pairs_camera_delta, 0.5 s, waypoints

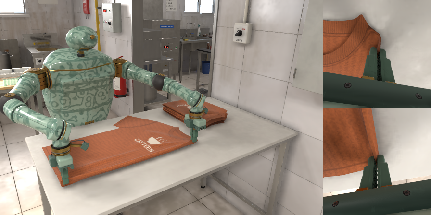R -366 276 1009, -2 93 36, 55 31 -78, 4. L 161 160 1337, -2 94 35, 56 30 -77, 3. Base. Camera 652, 2 -93 -36

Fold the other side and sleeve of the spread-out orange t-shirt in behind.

R: position x=+0 y=+0 z=-1 rotation rx=+0.1 ry=+0.2 rz=+0.1 grip=+28 | L: position x=+0 y=-1 z=+0 grip=+29
